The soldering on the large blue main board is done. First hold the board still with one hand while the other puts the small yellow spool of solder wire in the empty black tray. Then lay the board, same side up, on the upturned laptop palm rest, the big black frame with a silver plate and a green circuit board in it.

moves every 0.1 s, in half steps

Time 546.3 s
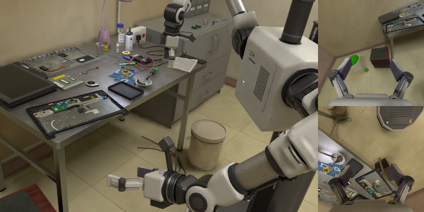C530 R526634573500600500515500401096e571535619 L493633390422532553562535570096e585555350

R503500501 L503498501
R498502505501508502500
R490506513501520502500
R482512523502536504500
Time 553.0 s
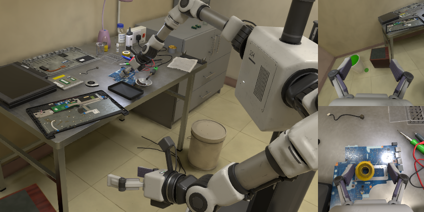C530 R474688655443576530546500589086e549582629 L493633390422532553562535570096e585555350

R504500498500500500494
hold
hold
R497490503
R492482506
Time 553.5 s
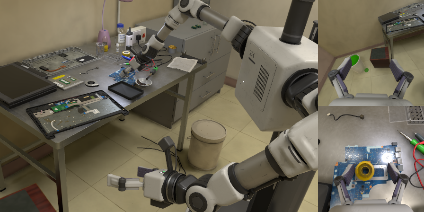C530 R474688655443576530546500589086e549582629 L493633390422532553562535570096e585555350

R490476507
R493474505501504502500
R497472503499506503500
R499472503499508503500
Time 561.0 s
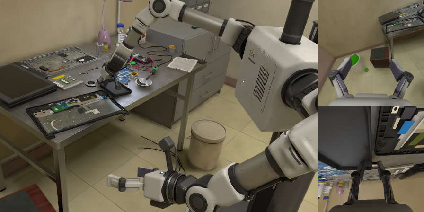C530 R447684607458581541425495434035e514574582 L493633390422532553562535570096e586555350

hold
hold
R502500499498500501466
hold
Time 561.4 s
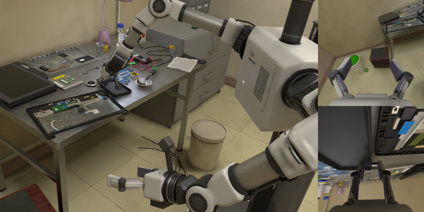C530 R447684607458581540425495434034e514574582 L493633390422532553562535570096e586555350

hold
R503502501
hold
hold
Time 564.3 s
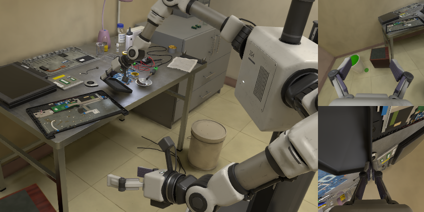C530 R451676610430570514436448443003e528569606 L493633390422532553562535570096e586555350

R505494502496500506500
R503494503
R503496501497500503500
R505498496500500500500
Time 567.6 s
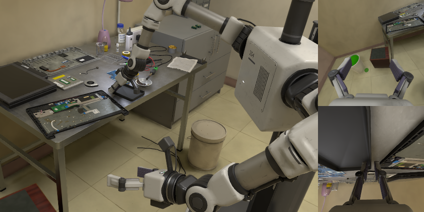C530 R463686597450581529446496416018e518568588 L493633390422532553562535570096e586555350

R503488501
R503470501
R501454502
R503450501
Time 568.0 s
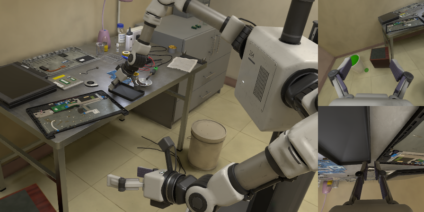C530 R463679597449581529446496416018e521564590 L493633390422532553562535570096e586555350

R502462499
R502480499
hold
R501500502
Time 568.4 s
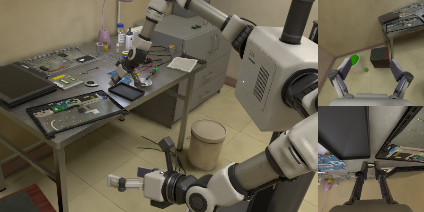C530 R463676597450581529446496416018e523560591 L493633390422532553562535570096e586555350

hold
hold
hold
R503498507493510503540
R505498517486522508540
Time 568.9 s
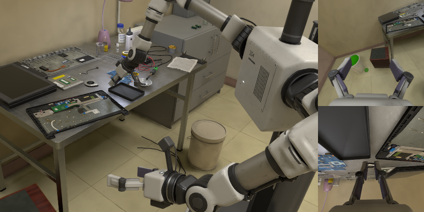C530 R463676597450581529445496417018e523560592 L493633390422532553562535570096e586555350

R506496530480536513540
R508496538474548516540
R508496544469556520539
R509496546467558521500
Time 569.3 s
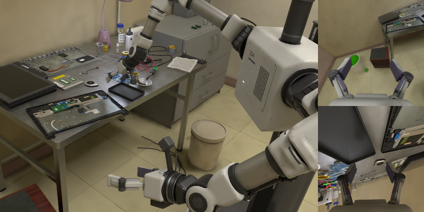C530 R464675604450581530423474442087e526561599 L493633390422532553562535570096e586555350

R509494546466558523500
R509494546466560523500
R511496545466560523500
R510496548466560523500
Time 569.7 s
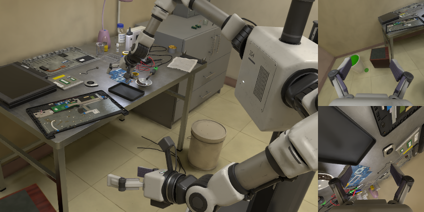C530 R466675612450581531413454480096e532563607 L493633390422532553562535570096e586555350

R509496546468558522500
R509494546468558522500
R511494545469558524500
R511494545467558525500
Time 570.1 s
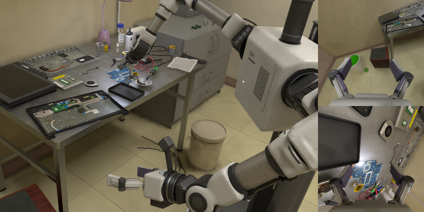C530 R468674623450580533427441534096e538565615 L493633390422532553562535570096e586555350

R511496545467558525500
R509496546468560527500
R509494546468560527500
R510494544468558527500
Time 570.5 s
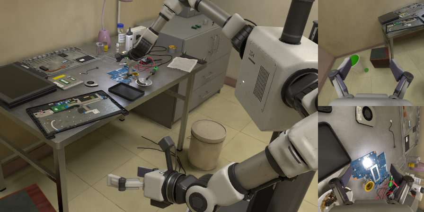C530 R469674633450579535460443572096e544568621 L493633390422532553562535570096e586555350

R511494545468558527500
R511496545470558526500
R511494545468558527500
R511494545468558527500
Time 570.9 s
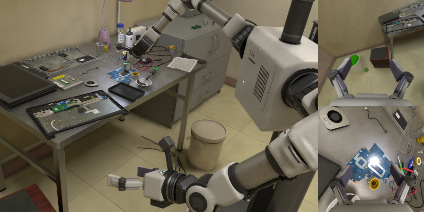C530 R471673642450578538504459591096e549571627 L493633390422532553562535570096e586555350

R511494545469558529500
R511494545471556528500
R512494543471554528500
R510494539473550524500
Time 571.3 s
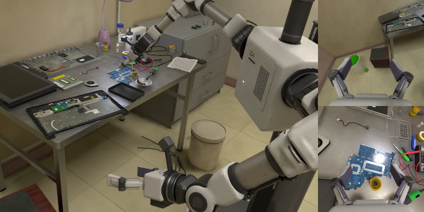C530 R473672651451577540546484587096e555574631 L493633390422532553562535570096e586555350

R509494531478540520500
R507496521487526514500
R505496511495514509500
R503496503499506503500
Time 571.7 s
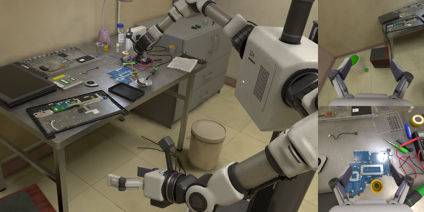C530 R474672656451577541564500577096e557575633 L493633390422532553562535570096e585555350

hold
hold
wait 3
R503496497
hold
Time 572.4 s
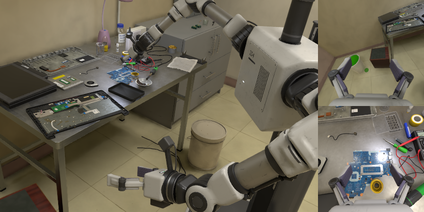C530 R474672656451576542565500576096e557575633 L493633390422532553562535570096e585555350

hold
hold
R507512510
R511530519
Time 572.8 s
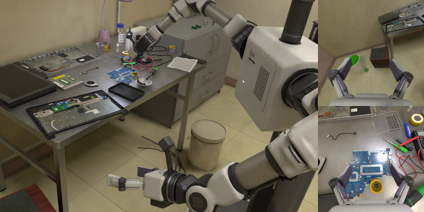C530 R474674657451576542565500576096e557575633 L493633390422532553562535570096e585555350

R504542520
R497542512
R490538502
R489532496
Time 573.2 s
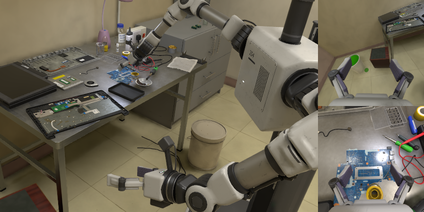C530 R473682660451576542565500576096e548578628 L493633390422532553562535570096e585555350

R492526492
R496522491
R499518494
R500516496
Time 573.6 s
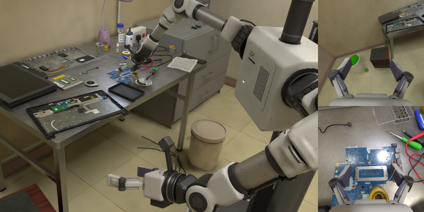C530 R472688658451576542565500576096e542581624 L493633390422532553562535570096e586555350

hold
R502502499
hold
hold
R502498499500500500485
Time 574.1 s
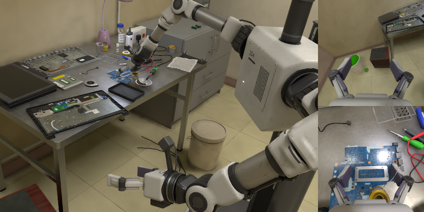C530 R472689658451576542565500576096e541582623 L493633390422532553562535570096e586555350

hold
hold
hold
R502502499
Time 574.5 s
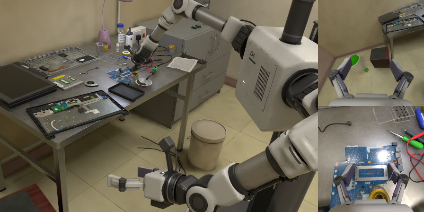C530 R472688658451576542565500576086e541582623 L494633390422532553562535570096e585555350

hold
R502502499498500501494
hold
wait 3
R494494507500500500500
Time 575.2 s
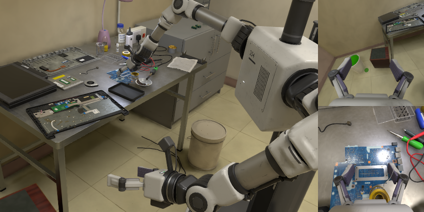C530 R472688658451576542565500576086e541582623 L493633390422532553562535570096e585555350

R486486513
R480476519
R481470521501500502500
R484468524
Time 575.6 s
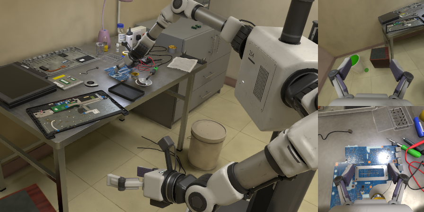C530 R467684662451576542565500576086e540581623 L493633390422532553562535570096e586555350

R485470526
R488466523
R491462515
R495456509
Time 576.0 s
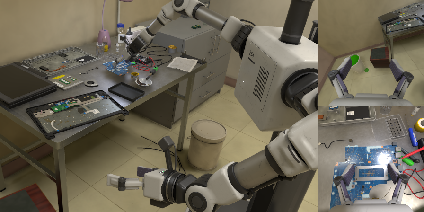C530 R465678666451576542565500576086e542579623 L493633390422532553562535570096e586555350

R498454505
R500458504
R502468504
R501480502
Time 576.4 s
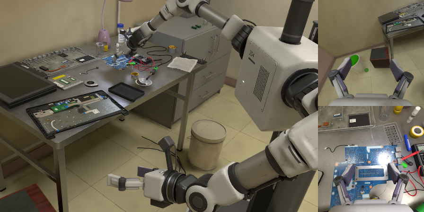C530 R464671668451576542565500576086e546576626 L493633390422532553562535570096e586555350

hold
hold
hold
hold
R494494485500494500500 L497504512497504503460
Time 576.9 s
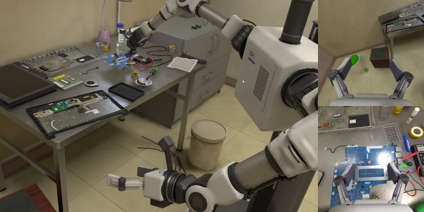C530 R464671668451576542565500576086e546576626 L493633390422532553562535570096e586555350

R483492470500488500500 L488508527493510505460
R472490455500482500500 L475516543488514507460
R464488441500476500500 L466522558485518511460
R458486427500470500500 L461526571483522516474
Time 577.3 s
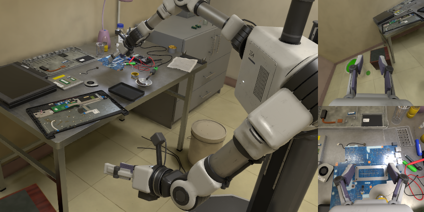C530 R459669660447576536556499583086e543574623 L488636398425533558566543561043e571552360

R453484411500466500500 L456528580483524520500
R452482399498464501500 L456530584482524525500
R452482394498462501500 L454530585483522527500
R455482391498462501500 L453530583483520527500
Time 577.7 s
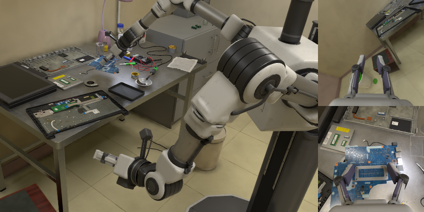C530 R447666638439577520531499595086e537570616 L477643418431529567566563541033e549555379

R457482390500462500500 L455530582486520528500
R460484387499464503500 L456530584487518530500
R462484386499464503500 L455530582487518532500
R466486384498466501500 L453530583486516534500
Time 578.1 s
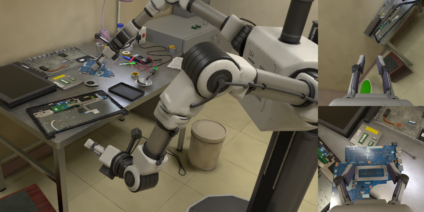C530 R438664618436577506509499600086e529566606 L468649434435523573558577527033e535564398

R467486383500468500500 L453530583486514534500
R469486383500468500500 L454530585487512536500
R469486383498470501500 L456528584490512537500
R471488382498472501500 L456528584490510537500
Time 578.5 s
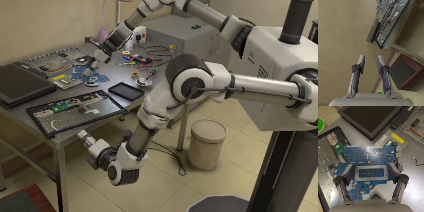C530 R430661593437577491485499599086e522564593 L457656454439513578537592514033e527577414

R472490384498474501500 L455528582490506537500
R475490382499474503500 L456528584491504539500
R476492384499474503500 L458526584491504539500
R477492381500476500500 L463524575491502534500
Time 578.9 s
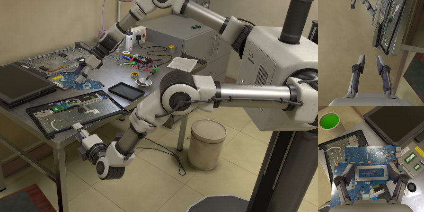C530 R424660569439576479467499594086e516564579 L448662472441502581512599506033e525594427

R481494380500478500500 L467520564491500530500
R484496381498480501500 L473514549493498520500
R485496380499480503500 L478506535497496512500
R488498381498480501500 L481500528499496507500
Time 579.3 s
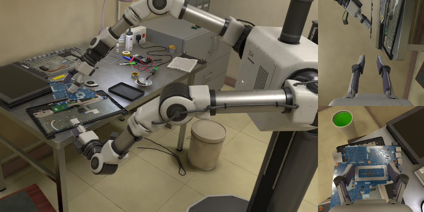C530 R420660548442577472456499590086e512566563 L443665481441498580499600503033e526606434

R491498382498482501500 L482498523500498504500
R494498385498484501500 L483498522
R497500390501484502500 L483496522
R500500404499486503500 L485496522
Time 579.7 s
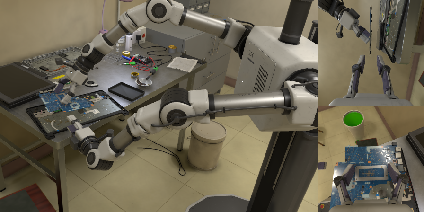C530 R418661522446577465444499583086e510569548 L438666487440496580498600503033e527611437

R503500420498488501500 L487494521
R504498439498492501500 L489496520
R506498458500494500500 L491496519
R506498478 L492496517
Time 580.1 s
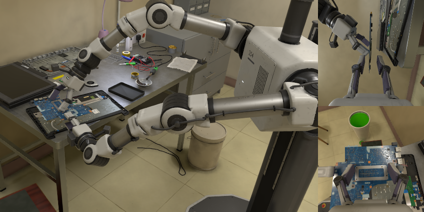C530 R418661512448577462440499580086e510572541 L435665491440497580498600503033e528616439

L494496516
L494496511
L497494508
L502494504
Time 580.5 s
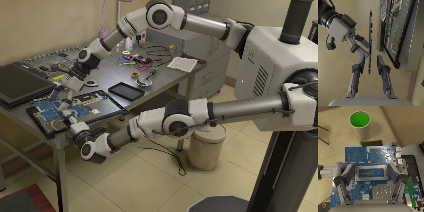C530 R418661511448577461440500580086e510573540 L432665494440497580498600502033e530622441

hold
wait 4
R506498499
hold
R506496499
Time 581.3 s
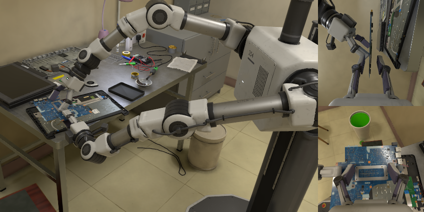C530 R418662511448577462440499580086e510573540 L432665494440497580498600503033e530622441

hold
hold
hold
L506496499500500500468
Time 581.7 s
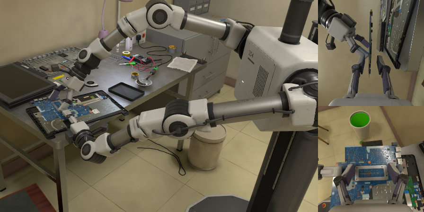C530 R418661511448577462440499580086e510572540 L432665494440497580498600502032e530622441

hold
hold
hold
hold
hold
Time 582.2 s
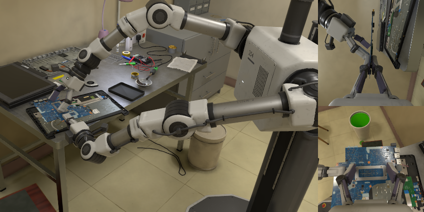C530 R418661511448577462440500580080e510572540 L432666494440497580498600502003e530623441

hold
R505476502 L508496499500500500500
R508454509500504500500
R523450538500514496500
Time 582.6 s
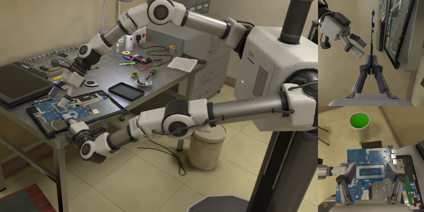C530 R419656513448577463442500581080e511568541 L432666494440498580498600502003e530622441

R539468570501526491500
R550490601502534488500
R557508617502540488500
R563518621502544488500
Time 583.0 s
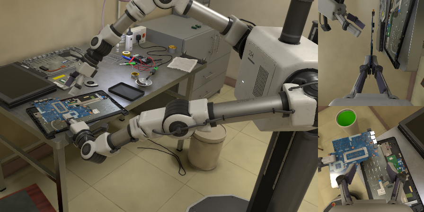C530 R427654530446580474460503591080e515557550 L432666494440498580498600502003e530622441

R565522620502544490500 L506494498
R567522621503546492500
R570522622503546492500
R574524621503546492500
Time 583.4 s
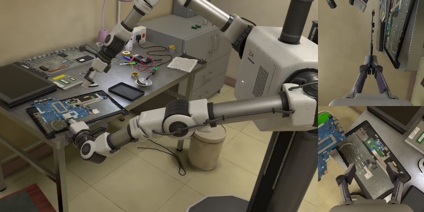C530 R439658558446584493494504600080e518551565 L432666494440498580498600502003e530622441

R575526620502546495500
R575526620503548497500
R574524621505548496500
R571522620505548496500
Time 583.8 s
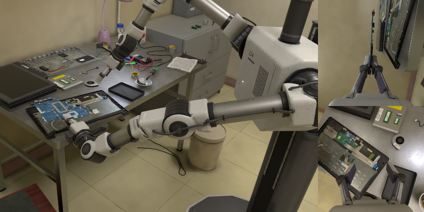C530 R453662583449585511526503597080e524550583 L432666494440498580498600502003e530622441

R569520620506548498500
R567520621506548499500
R567520621506550499500
R567518621505550502500
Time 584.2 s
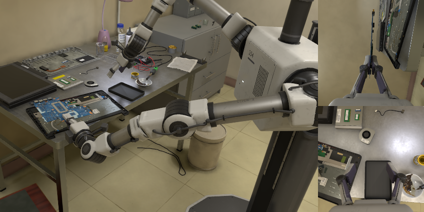C530 R466667607455585529556501583080e532554602 L432666494440498580498600502003e530623441

R570518622507550501500
R570518622507550501500
R569516620508550503500
R567516615508548503500
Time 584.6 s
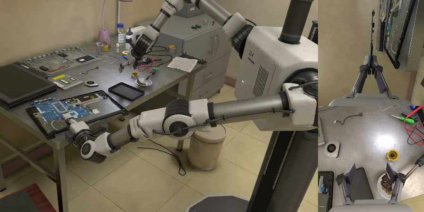C530 R479671632466582545580501560080e544563620 L432666494440498580498600502003e530623441

R562514604508544503500
R551510583508534503500
R536504559507524501500
R522502532504514500500
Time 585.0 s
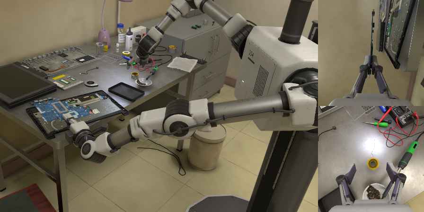C530 R488673647475580554591500542080e553570629 L432665494440498580498600502003e530623441

hold
hold
hold
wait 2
R502494499
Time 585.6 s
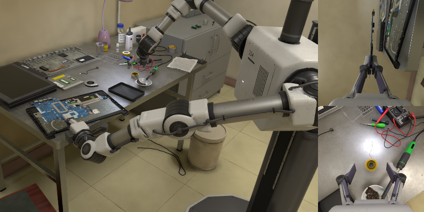C530 R488673647476580555591500541080e553570629 L432666494440498580498600502003e530623441

hold
hold
hold
R499514507500500500486
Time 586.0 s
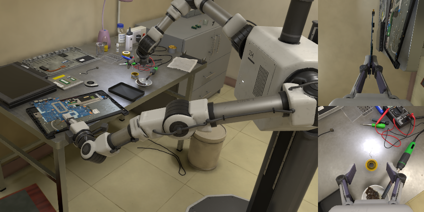C530 R488673647476580555591500541080e553570629 L432666494440498580498600502003e530623441

R495532513
R496540515
R498540510
R502536504
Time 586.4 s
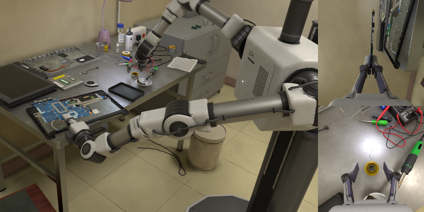C530 R487681650476580555591500540066e546573625 L432666494440498580498600502003e530623441

R502530499
R504518498
hold
hold
